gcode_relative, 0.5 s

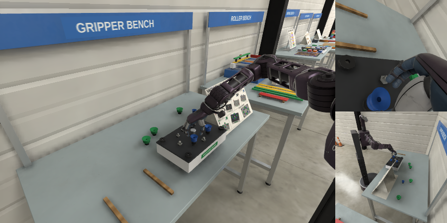R 405 -371 170, 0 0 -100, 100 -4 0, 44, tips 12 11 105, 20 68 105, 5 68 105, -8 34 54, -18 33 49. Base. Camera 556 276 635, -5 -88 -47, -100 7 -3

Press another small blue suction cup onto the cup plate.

G91 G1 X0.1 Y0.0 Z1.0 A0.0 B0.0 C0.0 S21.2
M100 (thumb) 0.0 12.5 0.0
M100 (index) 0.0 -12.1 0.0
M100 (middle) 0.0 -10.8 0.0
M100 (ring) 0.0 -0.4 1.1
M100 (little) 0.5 -0.7 1.7
